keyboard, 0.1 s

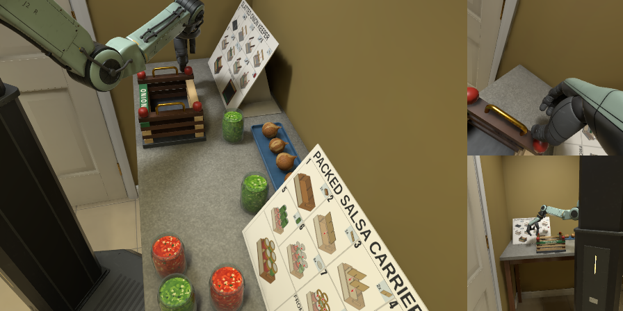R -166 574 1098, -1 100 0, -21 0 98, 36, tips 27 28 149, 31 83 150, 8 83 150, -14 49 79. Base. Camera 711, 1 68 73, 100 -2 0

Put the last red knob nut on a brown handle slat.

> d8 x7 thumb -1 1 0
